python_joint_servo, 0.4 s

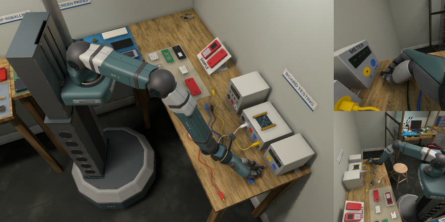R joints 27 81 70 -40 72, 758 -316 815, 86 20 -47, 24 -97 1, 0, tips 15 36 124, 17 58 125, 6 43 70. Torso joints 691. Base. Camera 394 -763 1908, -1 56 -83, 100 -1 -2
arm.servo_j([0.473, 1.417, 1.216, -0.690, 1.250])
arm.gripper.move(0.000)
arm.move_thumb(0.015, 0.036, 0.124)
arm.move_index(0.017, 0.058, 0.125)
arm.move_middle(0.006, 0.043, 0.070)
torso.move(0.691)
base.move(0.000, 0.000, 0.000)

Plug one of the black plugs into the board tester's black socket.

arm.servo_j([0.473, 1.326, 1.294, -0.677, 1.250])
arm.move_thumb(0.016, 0.045, 0.121)
arm.move_index(0.018, 0.049, 0.122)
arm.move_middle(0.006, 0.043, 0.066)
